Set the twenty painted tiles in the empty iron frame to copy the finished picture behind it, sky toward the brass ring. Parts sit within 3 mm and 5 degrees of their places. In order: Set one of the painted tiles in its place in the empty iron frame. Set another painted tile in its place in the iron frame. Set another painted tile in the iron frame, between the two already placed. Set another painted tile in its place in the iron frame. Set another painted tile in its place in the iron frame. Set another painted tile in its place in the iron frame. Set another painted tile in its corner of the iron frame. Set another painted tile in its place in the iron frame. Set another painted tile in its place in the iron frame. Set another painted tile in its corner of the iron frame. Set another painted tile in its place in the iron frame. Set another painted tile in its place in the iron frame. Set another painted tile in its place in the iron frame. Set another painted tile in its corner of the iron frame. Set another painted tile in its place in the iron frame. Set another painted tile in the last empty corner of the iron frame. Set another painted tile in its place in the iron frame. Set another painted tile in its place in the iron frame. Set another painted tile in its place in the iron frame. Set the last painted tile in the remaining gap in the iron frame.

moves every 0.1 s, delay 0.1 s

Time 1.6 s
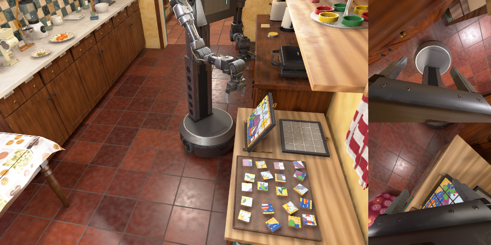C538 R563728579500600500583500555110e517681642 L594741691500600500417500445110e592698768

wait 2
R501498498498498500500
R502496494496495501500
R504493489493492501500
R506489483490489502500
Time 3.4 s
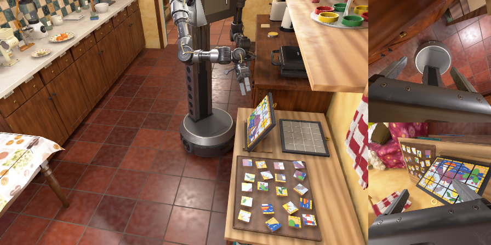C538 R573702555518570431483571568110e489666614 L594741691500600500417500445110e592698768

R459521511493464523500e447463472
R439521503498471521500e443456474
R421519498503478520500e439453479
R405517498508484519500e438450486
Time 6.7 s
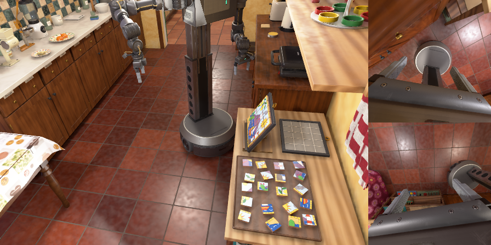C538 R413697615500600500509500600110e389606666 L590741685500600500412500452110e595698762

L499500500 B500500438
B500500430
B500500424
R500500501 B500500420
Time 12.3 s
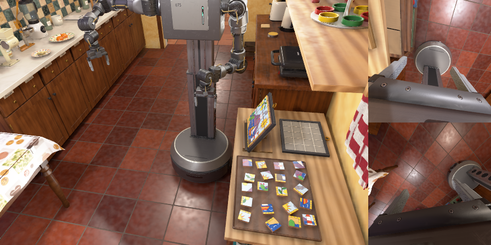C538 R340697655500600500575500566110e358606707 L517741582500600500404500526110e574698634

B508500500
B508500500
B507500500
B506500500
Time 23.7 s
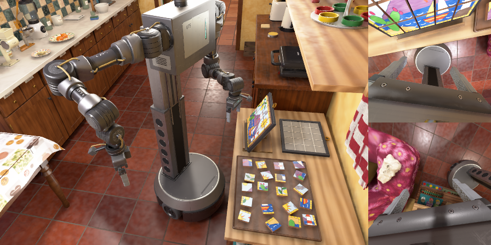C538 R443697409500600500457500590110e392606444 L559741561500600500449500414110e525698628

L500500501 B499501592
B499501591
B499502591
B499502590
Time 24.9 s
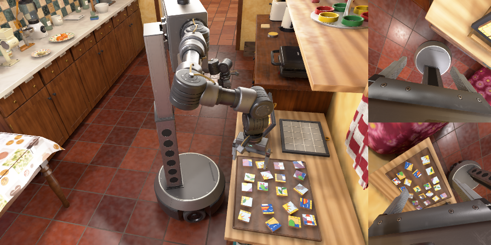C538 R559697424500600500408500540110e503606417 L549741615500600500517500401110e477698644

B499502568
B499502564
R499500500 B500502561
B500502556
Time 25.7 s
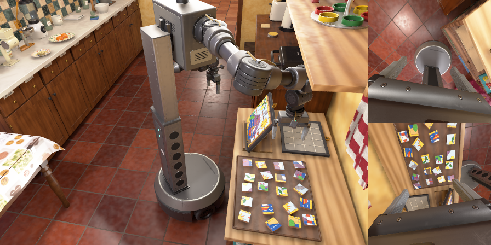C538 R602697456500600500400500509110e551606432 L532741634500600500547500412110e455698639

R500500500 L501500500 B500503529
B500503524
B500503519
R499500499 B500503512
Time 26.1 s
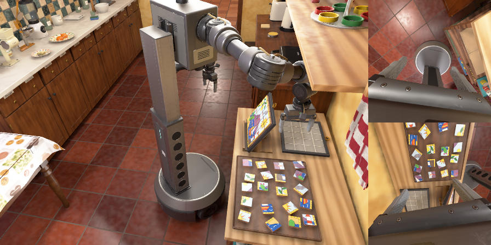C538 R610697465500600500400500502110e561606438 L528741637500600500554500416110e451698637

B500503507
hold
hold
B500500500
R500502500 L500502500
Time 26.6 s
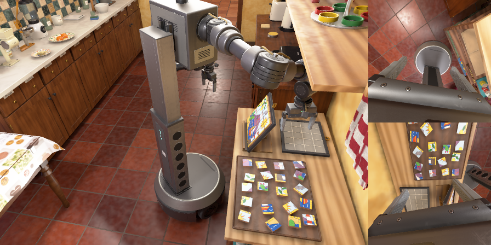C538 R611697466500600500400500501110e562606439 L527741638500600500555500416110e450698637

R500507500e500507500 L500507500e500507500
R500513500e500514500 L500513500e500514500
R500518500e500520500 L500519500e500521500
R500522500e500523500 L500522500e500523500
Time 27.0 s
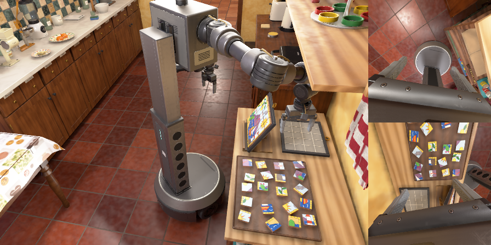C538 R611701466500600500400500501110e563610439 L527746638500600500555500416110e450702637

R500527500e501525500 L500527500e499524500
R500530500e502525501 L500530500e499524500
R500528501e501524501 L499528500e499524500
R499524501e500524500 L499525501e500524500
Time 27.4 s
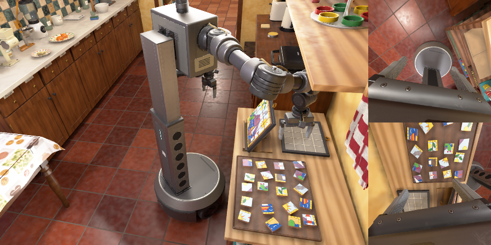C538 R611712466500600500400500501110e563619439 L527756638500600500555500416110e450712637

R500522501e500524500 L500523501e500524500
R500523500e500524500 L500524500e500524500
R500524500e500523500 L500524500e500524500
R500524500e500524500 L500523500e500524500
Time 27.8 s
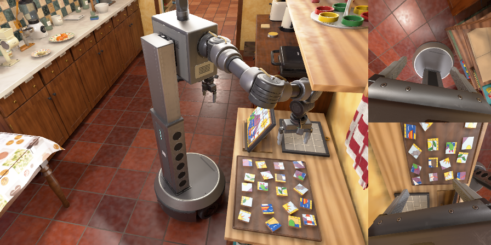C538 R611721466500600500400500501110e563628439 L527765638500600500555500416110e450721637

R500524500e500524500 L500524500e500524500
R500523500e500524500 L500523500e500524500
R499523500e500524500 L500523500e500524500
R500523500e500524500 L500523500e500524500
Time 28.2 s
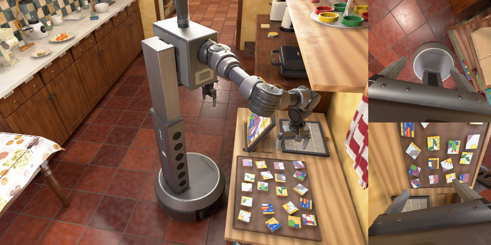C538 R611730466500600500400500501110e563637439 L527774638500600500555500416110e450730637

R500524500e500524500 L500524500e500524500
R500524500e500524500 L500525500e500524500
R500524500e500524500 L500524500e500524500
R500524500e500524500 L500524500e500524500
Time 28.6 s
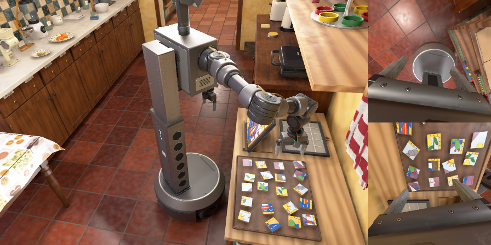C538 R611739466500600500400500501110e563646439 L527784638500600500555500416110e450739637

R500524500e500524500 L500524500e500524500
R500522500e500524500 L500523500e500524500
R500523500e500524500 L500523501e500524500
R500523501e500524500 L500523501e500524500
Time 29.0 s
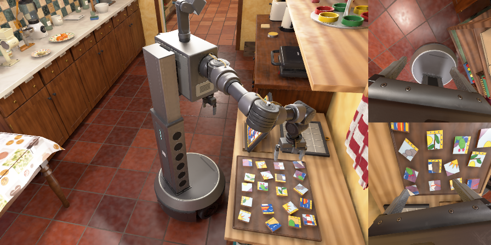C538 R611748466500600500400500501110e563656439 L527793638500600500555500416110e450748637

R499521501e499524500 L500521500e500524500
R499517500e498523499 L500517500e501524500
R500511500e498517499 L500511500e501517500
hold
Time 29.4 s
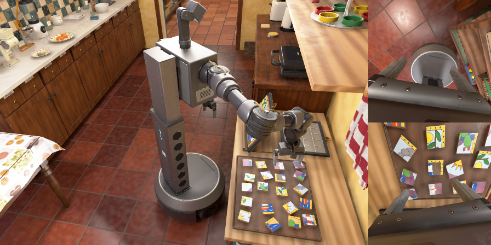C538 R611755466500600500400500501110e562664439 L527800638500600500555500416110e450757637

hold
hold
R498501491500507500500
R497501481500515500500e492492497 Le501500500
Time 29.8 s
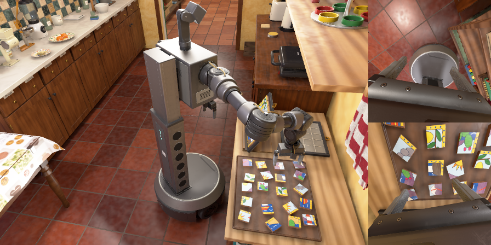C538 R611755466500600500400500503110e562664439 L527800638500600500555500416110e450757637

R496501467500525500500
R496501456500531500460
R495501444500536500460
R493503436500536500460e482493495
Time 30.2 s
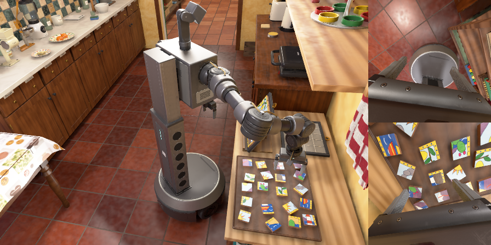C538 R609756451500600501408500539098e556662437 L527800638500600500555500416110e450757637

R492505431499536500465e488493497
R493506432499535500500e494497498
R494508441499533500500e499504499
R496510454499529500500
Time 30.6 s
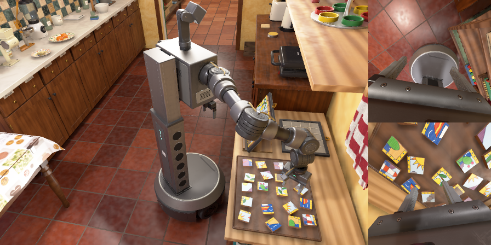C538 R606758425500600500436500577063e553661436 L527800638500600500555500416110e450757637

R497512471499522500500
R499512484499515500500
R500509494500508500500
R500506499
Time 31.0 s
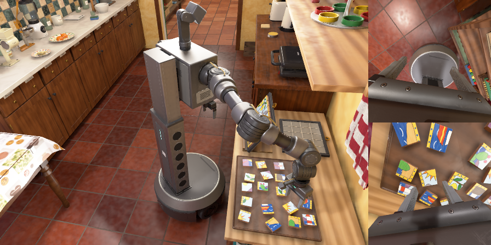C538 R605762417500600500455500589063e555663437 L527800638500600500555500416110e450757637

hold
hold
hold
R497513498500500499500
R495525497499501499500
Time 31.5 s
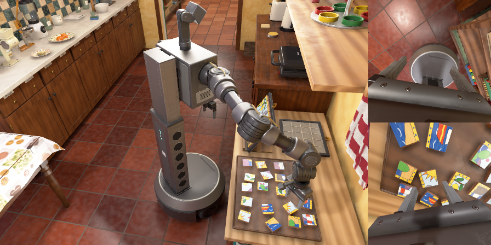C538 R605764417500600500455500589063e555664437 L527800638500600500555500416110e450757637

R495528497
R498521499
R500513500
R500509500
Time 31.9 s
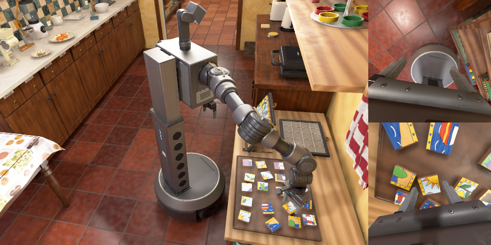C538 R604772416500600499456501590063e557668437 L527800638500600500555500416110e450757637

R500506500
R500504500
hold
hold
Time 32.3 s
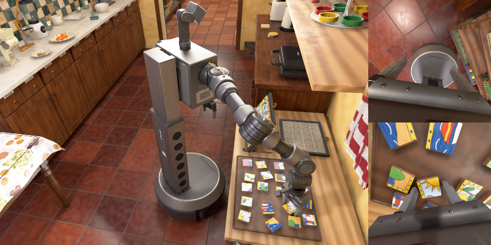C538 R604775416500600499456501590063e558668437 L527800638500600500555500416110e450757637

R499500500500500500484
hold
hold
hold
hold
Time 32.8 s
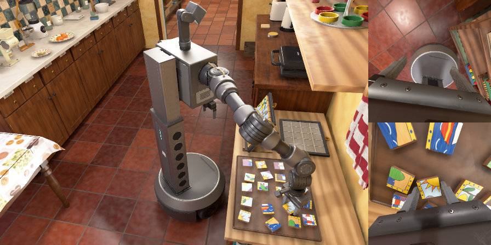C538 R604775416500600499456501590050e558668437 L527800638500600500555500416110e450757637

R500500500500500500495
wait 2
R500491500
R501482502
R507474512500497500500
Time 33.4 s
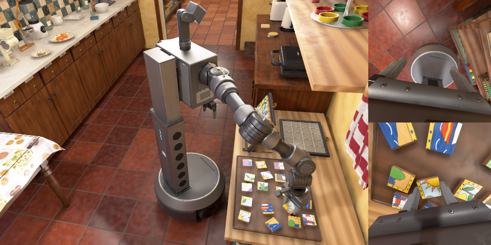C538 R604772416500600499456501590050e557667437 L527800638500600500555500416110e450757637

R516474525500494500500e500492500
R527479541500491500500e511495503
R535486552500489500500e521499507
R539493559501487500500e531500511 L500500500
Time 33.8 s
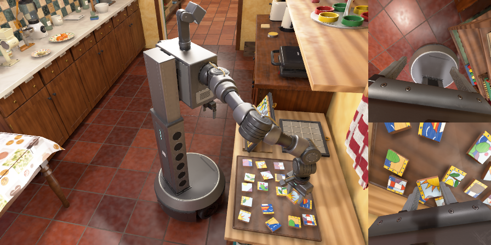C538 R613764429501600499447501585050e560664438 L527800638500600500555500416110e450757637

R539497560501487500500e537502514
R538499560500487501500e541503519
R539499561500487500500
R539499560500487500500
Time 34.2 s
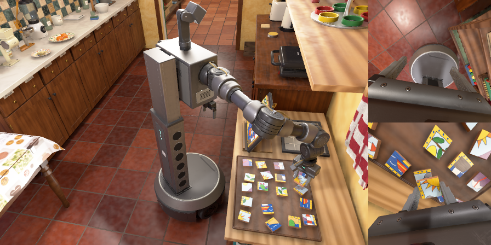C538 R630763454500600500432501573050e575665444 L527800638500600500555500416110e450757637

R538500559501487500500
R538500559501488500500
R539500559500488500500
R539499560500487500500
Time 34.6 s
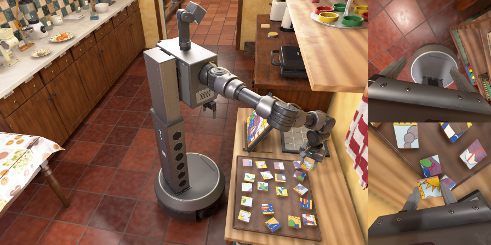C538 R643763474500600500422500563050e592666456 L527800638500600500555500416110e450757637

R539499559500487500500
R539499560500487499500e543500549
R539500560500487499500
R539500559500487499500
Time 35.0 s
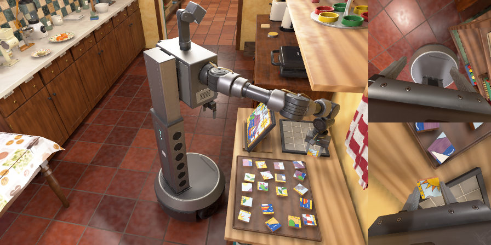C538 R659763496500600500412500548050e609666474 L527800638500600500555500416110e450756637

R538502559500487500500
R535504553500487500500
R529506545500488500500
R521508532500489499500
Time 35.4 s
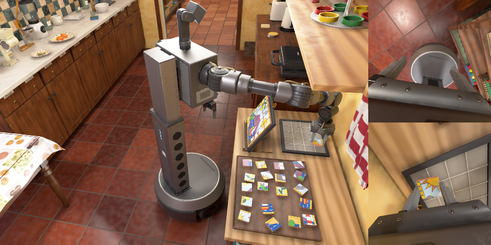C538 R673765516500600501405499533050e620670497 L527800638500600500555500416110e450756637

R514509521500490499500
R507510510500492499500
R503509504500494500500
R501507500
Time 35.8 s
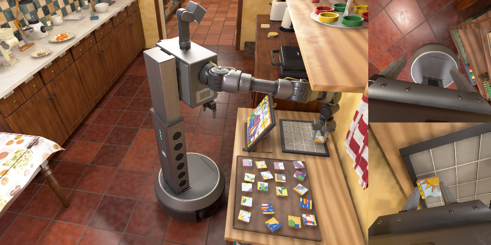C538 R677768522500600500402500522050e623673506 L527800638500600500555500416110e450756637

R500504499
hold
hold
hold
R501499498
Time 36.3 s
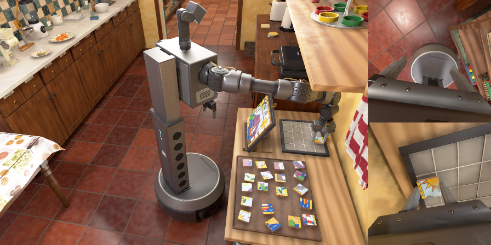C538 R677770521500600500402500521050e623673506 L527800638500600500555500416110e450756637

R503500496499501500500
R503505497
R501510499
R500512500
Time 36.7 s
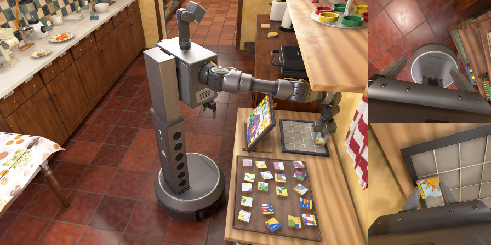C538 R677771520500600500402500522050e623675508 L527800638500600500555500416110e450756637

R500509500500500499500
R500506500
R500503500500500500511
hold
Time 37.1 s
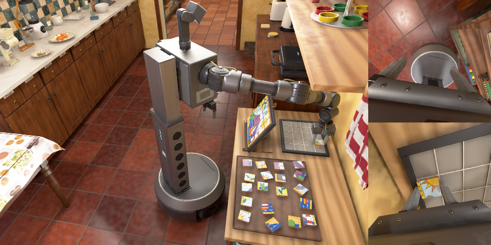C538 R677774520501600500402501522050e623677509 L527800638500600500555500416110e450756637

hold
R500502500500500500500
hold
hold
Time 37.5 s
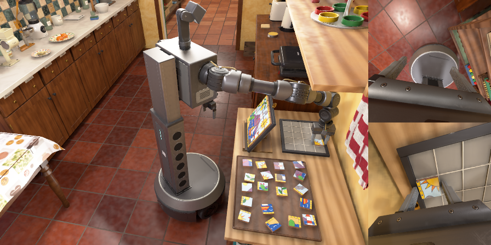C538 R677774520501600500402501522060e623677508 L527800638500600500555500416110e450756637

hold
R500493499
R498484497e500486489
R490476489499500500500e498477473
R478475478498501501503
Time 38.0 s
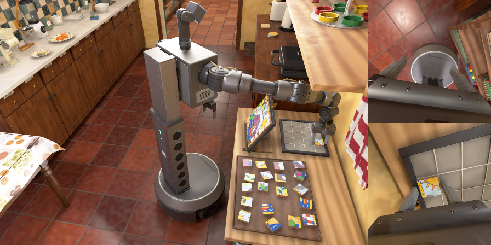C538 R677770520501600500402501522061e623672504 L527800638500600500555500416110e450757637

R464479464498501501500
R454486455497501501500
R447493451497501501500
R445496454496502501500
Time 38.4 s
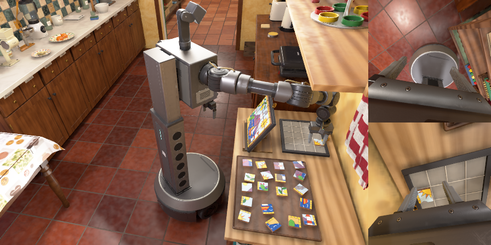C538 R663763507500600496403501523064e613666481 L527800638500600500555500416110e450757637

R442498456496502502500
R441499459497501502500
R440500459497501502500
R439500461497501501500
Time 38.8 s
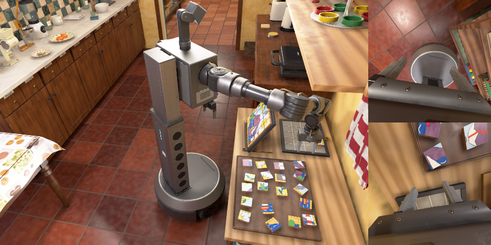C538 R641763491498600492403501525064e598666461 L527800638500600500555500416110e450757637

R437500463496502501500
R436500466496502501500e453501464
R435500469496501502500
R434501471497501502500
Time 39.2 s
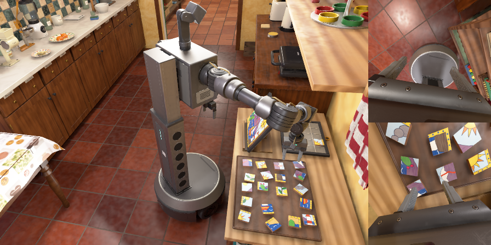C538 R617763477497599487404501527064e580666447 L527800638500600500555500416110e450757637

R432501473497501502500e457486476
R432500475496502502500e460480481 Le499497500
R431501478496502502500e461480484
R433503481497501501500e462487486
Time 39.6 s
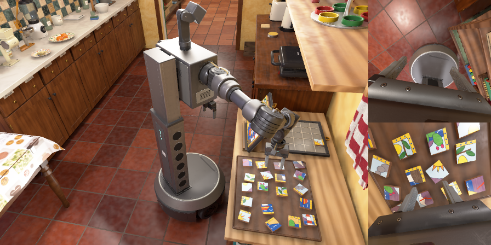C538 R587763467495598481404500529064e563660439 L527800638500600500555500416110e450757637

R442505485497501501500e467492489
R453507489497501501500
R469510494497502502500
R481512496497501502500
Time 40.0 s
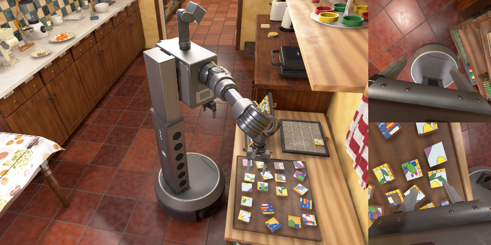C538 R570765463494597478405501530064e554658436 L527800638500600500555500416110e450757637

R492510499
R498507499498500500500
R500503500499501500500
hold
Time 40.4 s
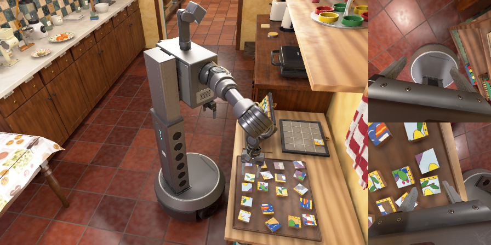C538 R566769462492597475405500531064e557659437 L527800638500600500555500416110e450757637

hold
R500506501
R499511501
R500513501
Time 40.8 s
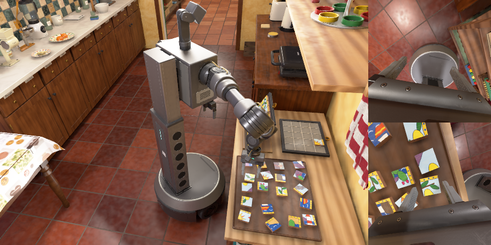C538 R566770463492597475405500531064e559660438 L527800638500600500555500416110e450757637

R500511500501500500483
R500507500e508499502
Re507497502
hold
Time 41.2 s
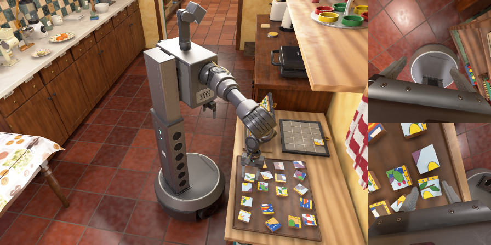C538 R566774462492597476405500531050e562660439 L527800638500600500555500416110e450757637

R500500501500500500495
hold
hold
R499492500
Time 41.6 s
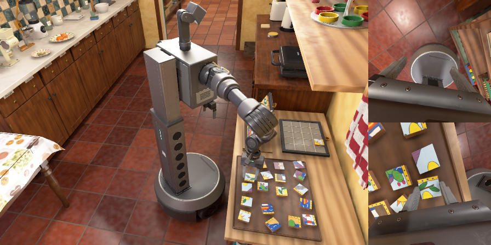C538 R566774463492597476405500531050e562660439 L527800638500600500555500416110e450757637

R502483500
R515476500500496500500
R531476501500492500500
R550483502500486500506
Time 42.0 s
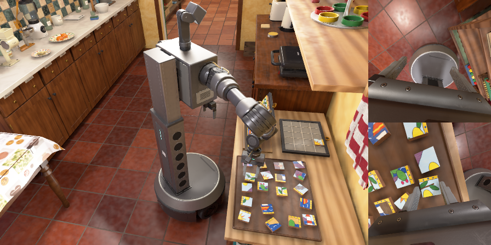C538 R569767463492597476404500529050e560657438 L527800638500600500555500416110e450757637

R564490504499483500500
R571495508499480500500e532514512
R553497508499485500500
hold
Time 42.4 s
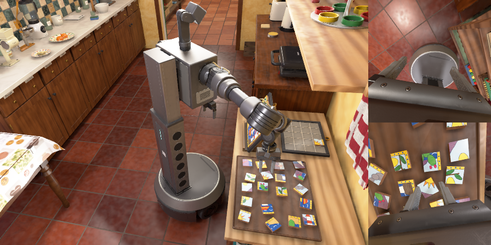C538 R593764464498597474400499506046e569660442 L527800638500600500555500416110e450757637

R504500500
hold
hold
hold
